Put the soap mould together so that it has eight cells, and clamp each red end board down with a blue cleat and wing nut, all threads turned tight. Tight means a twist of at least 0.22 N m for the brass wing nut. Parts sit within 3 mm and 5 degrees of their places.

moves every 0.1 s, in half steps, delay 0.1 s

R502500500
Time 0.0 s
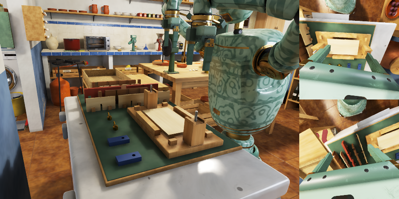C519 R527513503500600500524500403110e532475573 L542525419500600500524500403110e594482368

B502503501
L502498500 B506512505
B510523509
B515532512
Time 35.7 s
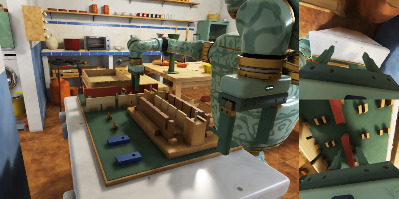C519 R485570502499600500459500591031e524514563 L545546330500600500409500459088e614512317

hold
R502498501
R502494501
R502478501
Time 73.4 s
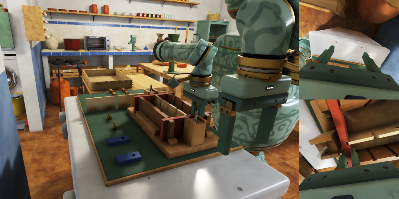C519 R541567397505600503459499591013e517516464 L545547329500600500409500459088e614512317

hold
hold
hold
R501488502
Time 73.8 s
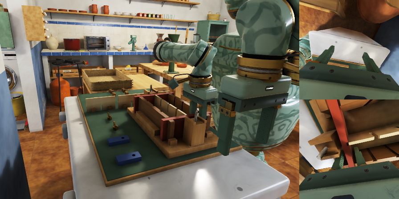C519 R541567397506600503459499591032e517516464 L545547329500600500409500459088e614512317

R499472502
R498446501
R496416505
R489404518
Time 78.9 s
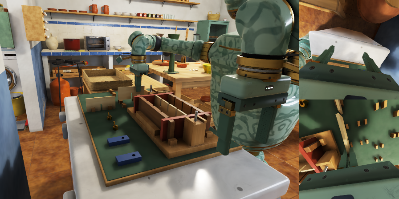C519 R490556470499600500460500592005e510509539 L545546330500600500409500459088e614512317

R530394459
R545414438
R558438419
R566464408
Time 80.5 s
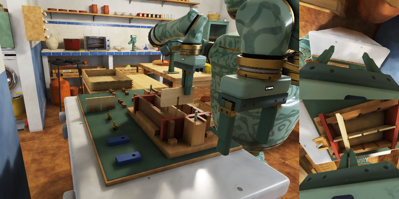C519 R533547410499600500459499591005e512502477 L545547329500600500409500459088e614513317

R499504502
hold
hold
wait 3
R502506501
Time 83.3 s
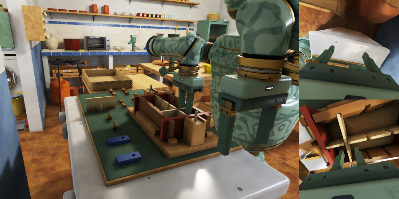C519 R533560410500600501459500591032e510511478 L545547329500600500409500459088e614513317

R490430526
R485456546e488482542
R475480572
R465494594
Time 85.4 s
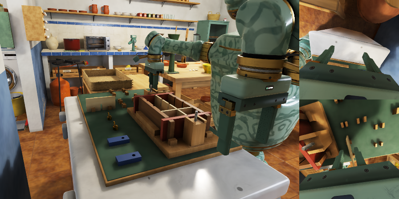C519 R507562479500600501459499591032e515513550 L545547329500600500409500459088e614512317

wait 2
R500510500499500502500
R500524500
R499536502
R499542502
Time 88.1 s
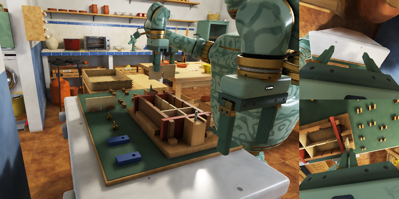C519 R509536455500600501459499591005e508497524 L545547329500600500409500459088e614512317

R512506377
R513518381
R512530393
R507540423
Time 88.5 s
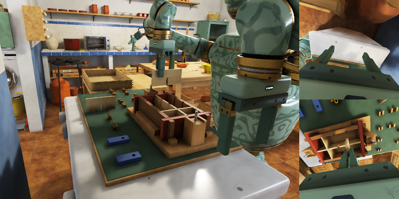C519 R512537428500600501459499591005e507496498 L545547329500600500409500459088e614512317

R504548455
R501542482
R501530496
R502516501
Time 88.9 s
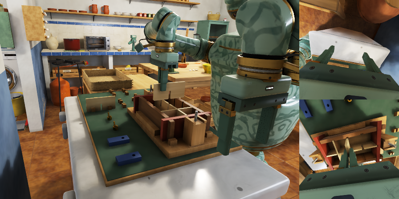C519 R513546416499600501459499591005e508502487 L545547329500600500409500459088e614512317

hold
hold
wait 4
R502504501
R502512501
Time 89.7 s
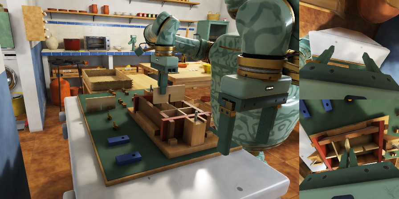C519 R513548416499600500459499591005e508503487 L545547329500600500409500459088e614512317

R502516501
R501520502
R501530502
R500540500
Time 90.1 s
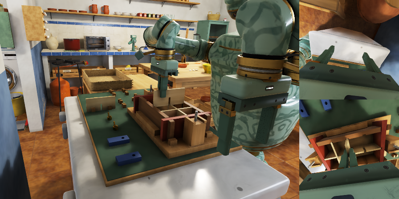C519 R513552416499600500459499591005e507505487 L545547329500600500409500459088e614512317

R500546500
R502546501
R502536501
R502524501
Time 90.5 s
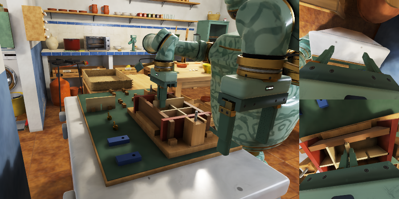C519 R513562416499600501459499591005e506512487 L545547329500600500409500459088e614512317

R502512501
hold
hold
hold
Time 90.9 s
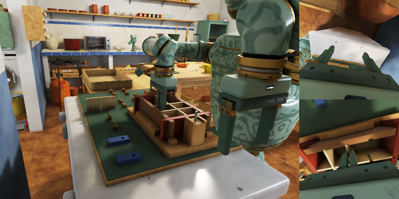C519 R513565416499600500459499591005e506513488 L545546329500600500409500459088e614512317

R500500500500500500527
hold
hold
hold
R502488501
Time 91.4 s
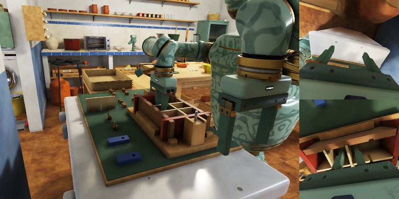C519 R513565416499600501459499591032e506513487 L545547329500600500409500459088e614512317

R502470501e501490504
R497446503
R491422508
R479416517
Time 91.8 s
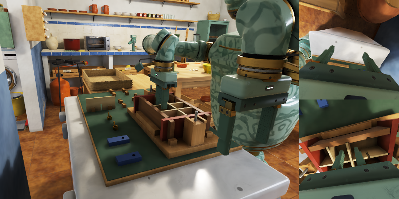C519 R512556417499600500459499591032e507507488 L545547329500600500409500459088e614512317

R461428528
R439452545
R420476561
R410490568
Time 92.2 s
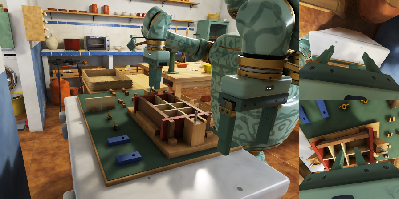C519 R504543423499600500459500591032e507500494 L545547329500600500409500459088e614512317

R406498569
R406500567
R406500569
R406506569
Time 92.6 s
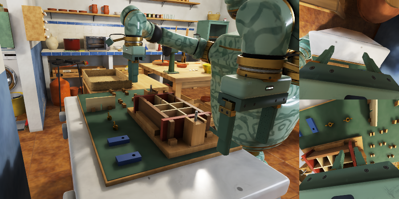C519 R481542440500600500459500591032e506498507 L545547329500600500409500459088e614512317

R408518567
R419534560
R432554549
R453562534
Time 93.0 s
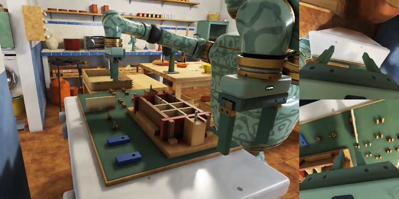C519 R462548454500600500459500591032e505502511 L545546329500600500409500459088e614512317

R476560518
R492550506
R500534500
R502520501
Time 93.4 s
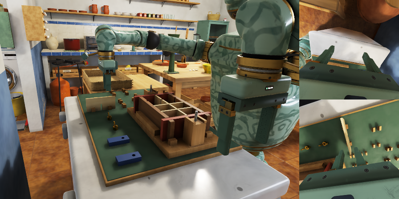C519 R457559458500600500459500591032e504508512 L545547329500600500409500459088e614512317

hold
hold
R502498499
hold
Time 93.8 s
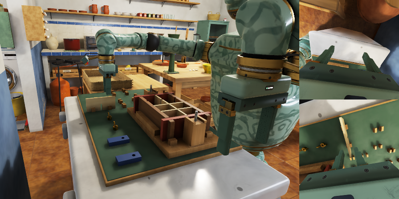C519 R457562458500600500459500591032e504509513 L545546329500600500409500459088e614512317

hold
hold
hold
R502510501
R502524501
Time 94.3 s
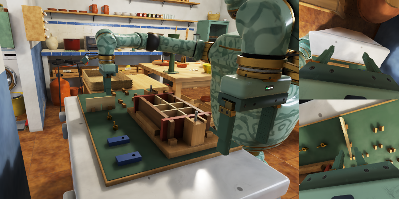C519 R457563457499600500459499591032e504510513 L545547329500600500409500459088e614512317

R502536501
R502540501
R502534501
R500522500
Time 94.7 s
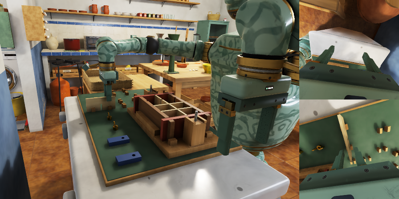C519 R457571457500600501459499591032e503514513 L545547329500600500409500459088e614512317

R499510502
hold
R502498501
hold
hold
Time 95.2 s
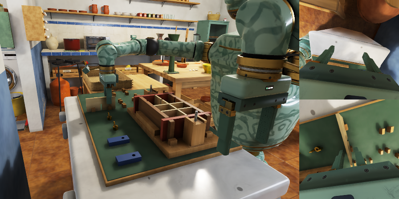C519 R457572457499600500459499591032e503515513 L545547329500600500409500459088e614512317

hold
R502498501500500500468
hold
hold
hold
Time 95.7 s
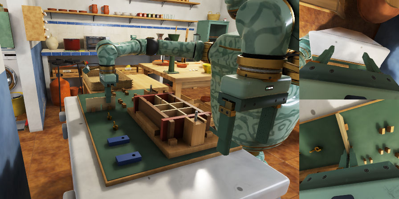C519 R457572457500600500459499591005e503515513 L545547329500600500409500459088e614512317

R499488502 L492502506
R499470502 L479506515
R507442498 L457514527
R518416495e504460501 L434522542
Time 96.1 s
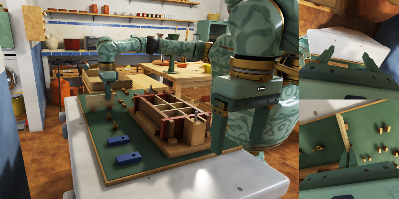C519 R458565457499600500459499591005e503511513 L540548333500600500409501459088e609512318

R539406488 L419528552
R566414479 L411530556
R589430471 L406530559499502502500
R605448465 L404532558
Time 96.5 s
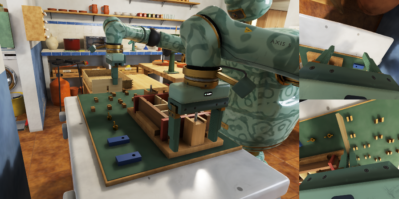C519 R471547453499600500459499591005e505502516 L520555345501600501408501460088e589514324

R612464463 L404532558
R617476462 L406532559
R617486461 L409532557
R619494461 L416534553
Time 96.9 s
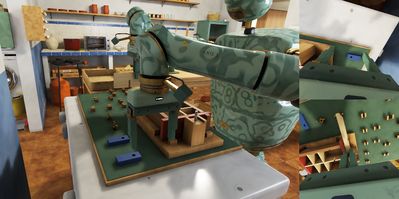C519 R496541444498600500459499591005e506499514 L500563358501600501408501460088e569518336

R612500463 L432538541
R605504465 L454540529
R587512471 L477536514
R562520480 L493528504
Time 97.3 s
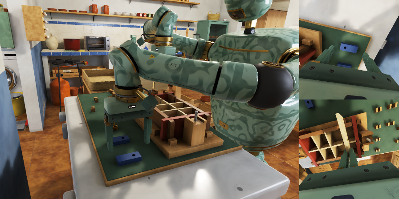C519 R517542437498600500459499591005e505500506 L489571364501600500408501460088e559523346

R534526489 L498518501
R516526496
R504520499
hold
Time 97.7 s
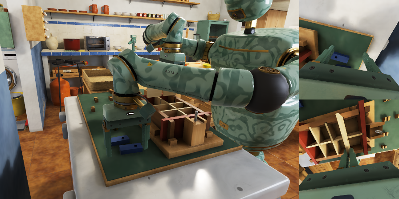C519 R522548435499600500460499591005e505504504 L489574365500600500408500460088e559524346

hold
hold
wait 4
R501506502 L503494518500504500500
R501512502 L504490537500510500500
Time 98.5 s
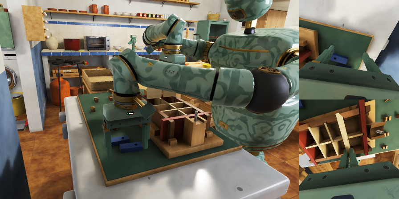C519 R522548435499600500459499591005e505504504 L489574365500600500408500460088e559524346

R501516502498500499500 L504486553500514500500
R502520501 L504486559502516501500
R502530501e496528499 L505494547502514501500
R502540501 L504504530500508500500
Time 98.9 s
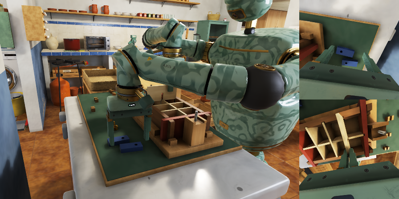C519 R522552435500600500459500591005e504506505 L489571375500600501405500469088e558523348

R502546501 L502514515500504500500
R502548501 L501518504
R502538501 L500510500
R502524501
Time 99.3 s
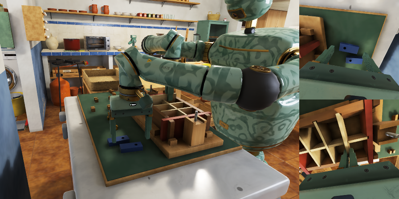C519 R522563435499600500459500591005e503515505 L490574379500600501404500473088e557525350

R502510501 L502500501
hold
hold
hold
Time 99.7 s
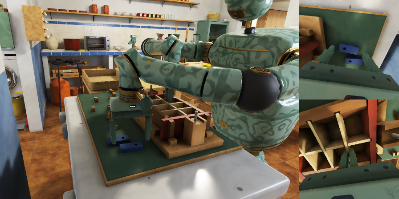C519 R522565436499600500459500591005e503516505 L490574379499600501404500473088e557525350

hold
R500500500500500500526
hold
hold
R502500501
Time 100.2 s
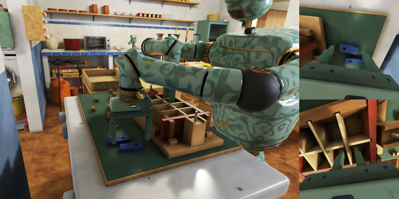C519 R521565435499600500459500591031e503516505 L490574379500600501404500473088e557525350

R502490501 L502506501
R502472501 L502520501
R498444501500498500500 L502530501500498500500
R494416507500496500500 L502528501
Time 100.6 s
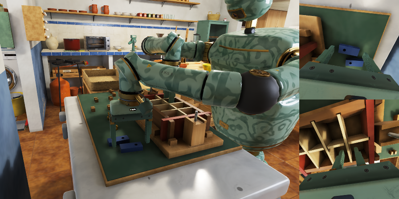C519 R521559436499600500459500591031e503512505 L490579379500600501404500472088e557527350

R484404520500490500500 L502520501
R468408541500478500500
R450426559500468500500
R437450576502460501500 L501498502
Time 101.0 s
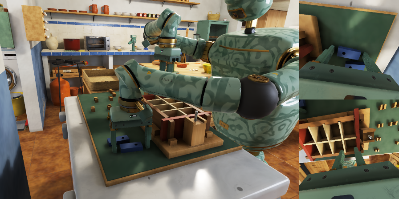C519 R515539444500600499445500584031e506498514 L490581379499600501404500472088e558529350

R428470584502454501500
R425486587500450500500
R422498590500450500500
R424502591502450501500
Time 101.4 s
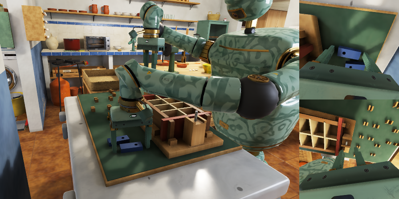C519 R498535463500600499419501558031e511495533 L490581379499600501404500472088e558529350

R425504589502450501500
R423508588501450502500
R425514589501452502500
R427520587502454501500
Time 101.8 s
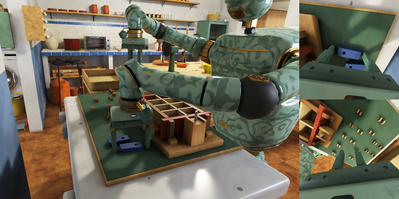C519 R482537483500600499403501525031e516495545 L490581379499600501404500472088e558529350

R434528577502458501500
R448534558501466502500
R466534538501478502500
R484530518502490501500
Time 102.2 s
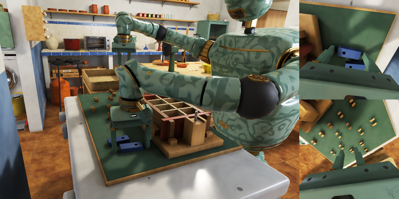C519 R470544496501600500400501499031e518499550 L490581379499600501404500472088e558529350

R496518507500496500500
R499508502
hold
hold
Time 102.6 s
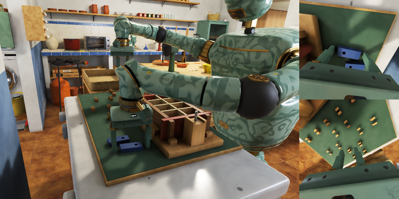C519 R469547497501600500400501497031e517500550 L490581379499600501404500472088e558529350

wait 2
L500498500500500500460
L500498500500500500460
L502498501500500500460
L502500501500500500460
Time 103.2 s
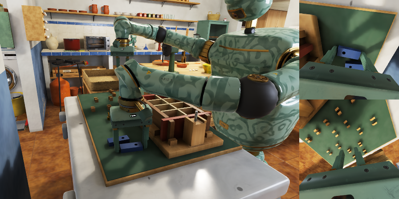C519 R469547497501600500400501497031e517500550 L490581379500600501404500472064e557529350

L502496501500500500490
L502480501500500500490
L501460502500498500490
L505436520500488500500
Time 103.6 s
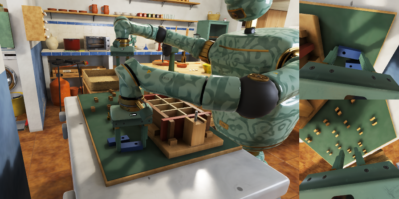C519 R469547497501600500400501497031e517500550 L490578379500600501404500472064e557526349

L509418540500474500500
L515416563498458499500
L518426582498446499500
L520440597500438500500
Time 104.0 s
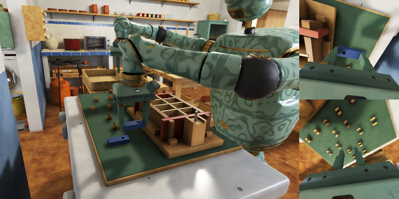C519 R469547497501600500400501497031e517500550 L493562390499600500414499449064e555512353

L525452603500432500500
L526460605501428498500
L525466609502428499500
L525472611502428501500
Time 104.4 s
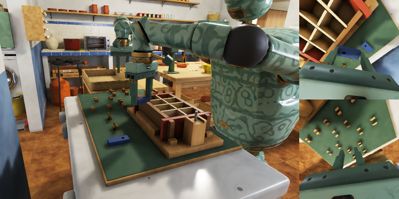C519 R469547497501600500400501497031e517500550 L498552412500600500451500413064e551499365

L525476611500426500500
L525478611500426500500
L526478607502430501500
L523482594502438501500
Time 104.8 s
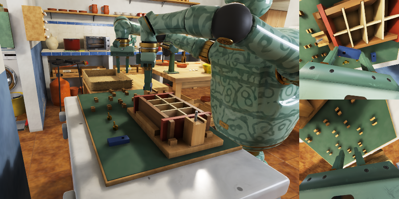C519 R469547497501600500400501497031e517500550 L503547437500600500504500400064e550488383

L518488576502448501500e497494555
L511498551502464501500e489518532
L506508529500480500500e488522520
L504514514500490500500
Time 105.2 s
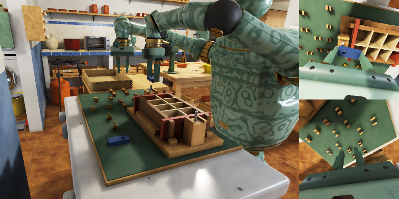C519 R469547497501600500400501497031e517500550 L507545452500600500538500407064e549489392

L503518505
L502512501
hold
hold
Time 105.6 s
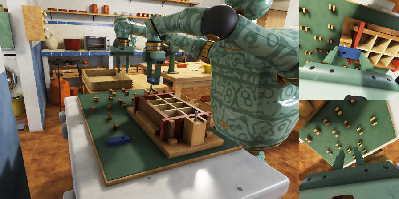C519 R469547497501600500400501497031e517500550 L507549453500600500540500409064e548491392

hold
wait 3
L500504500
L499508502
L501512502
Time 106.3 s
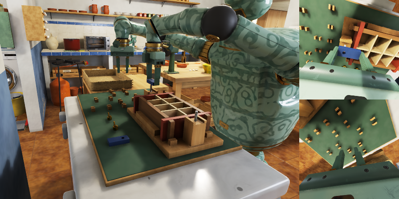C519 R469547497501600500400501497031e517500550 L507550453501600501540500409064e548491392

L502512501
L502512501
L502510501
hold
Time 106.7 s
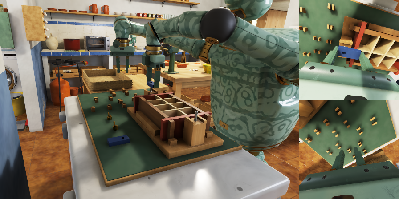C519 R469547497501600500400501497031e517500550 L507552453500600501540500409064e547493392

hold
L501500498
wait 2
L502498501
L502506501
